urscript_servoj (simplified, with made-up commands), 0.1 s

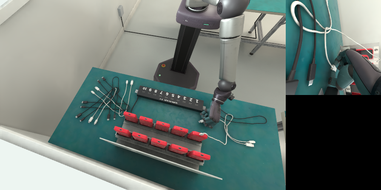R joints -23 75 11 73 59 -42 -88, 689 222 1, 37 -51 -78, 89 45 12, 6, tips 16 32 106, 18 62 108, 6 43 74, -10 40 66, -22 39 60. Torso joints 746. Base. Camera 985 17 754, -41 -21 -89, -35 93 -6
servoj([-0.3996, 1.3167, 0.1972, 1.2660, 1.0365, -0.7337, -1.5345])
rq_move(239)
set_thumb([0.016, 0.032, 0.106])
set_index([0.018, 0.062, 0.108])
set_middle([0.006, 0.043, 0.074])
set_ring([-0.010, 0.040, 0.066])
set_little([-0.022, 0.039, 0.060])
set_torso([0.746])
set_base([0.000, 0.000, 0.0000])

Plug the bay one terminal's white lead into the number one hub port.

servoj([-0.3992, 1.3219, 0.1959, 1.2634, 1.0301, -0.7326, -1.5285])
rq_move(245)
set_thumb([0.017, 0.032, 0.106])
set_index([0.018, 0.059, 0.108])
set_little([-0.021, 0.039, 0.060])
set_base([0.000, 0.000, 0.0004])
